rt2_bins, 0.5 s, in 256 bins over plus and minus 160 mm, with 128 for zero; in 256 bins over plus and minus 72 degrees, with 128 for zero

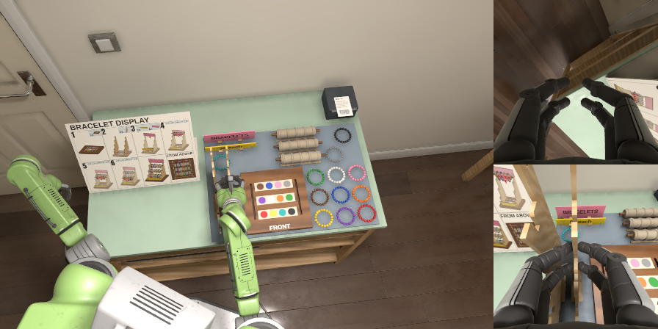R 556 53 165, 69 33 -65, 43 -90 0, 4, tips 18 -10 147, 18 10 147, -18 10 148, -18 -10 146. L 321 594 125, 0 0 -100, 99 -15 0, 18, tips 18 17 146, 18 -17 147, -18 -17 147, -18 17 147. Base. Camera 69 -162 1474, 40 13 -91, 32 -95 1

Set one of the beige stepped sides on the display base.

0 128 128 137 128 128 128 255 128 147 115 128 101 108 128 100 107 128 156 108 128 128 128 128 128 128 218 128 128 128 128 128 128 128 128 128 128 128 128 128 128 128
